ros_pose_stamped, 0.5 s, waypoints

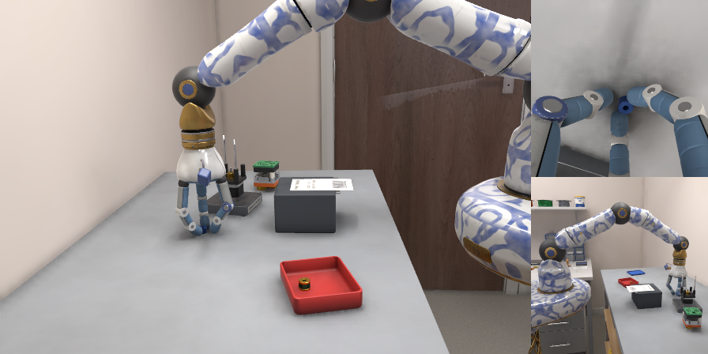R 609 -221 15, 0 1 -100, 84 -55 -1, 17, tips 0 -16 146, 15 8 147, -15 8 147. Base. Camera 699 593 322, -24 -94 -26, -97 26 -4
pose: {position: {x: 0.6088, y: -0.2205, z: 0.0151}, orientation: {x: -0.880, y: -0.475, z: 0.000, w: 0.005}}
gripper: {position: 0.0170}
thumb: {thumb_x: 0.0000, thumb_y: -0.0157, thumb_z: 0.1464}
index: {index_x: 0.0148, index_y: 0.0085, index_z: 0.1468}
middle: {middle_x: -0.0146, middle_y: 0.0084, middle_z: 0.1467}
base: {forward: 0.0000, left: 0.0000, turn_left: 0.000}

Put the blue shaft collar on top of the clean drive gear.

pose: {position: {x: 0.6090, y: -0.2206, z: 0.0355}, orientation: {x: -0.880, y: -0.475, z: 0.000, w: 0.005}}
gripper: {position: 0.0096}
thumb: {thumb_x: 0.0000, thumb_y: -0.0059, thumb_z: 0.1465}
index: {index_x: 0.0142, index_y: 0.0081, index_z: 0.1462}
middle: {middle_x: -0.0143, middle_y: 0.0080, middle_z: 0.1460}
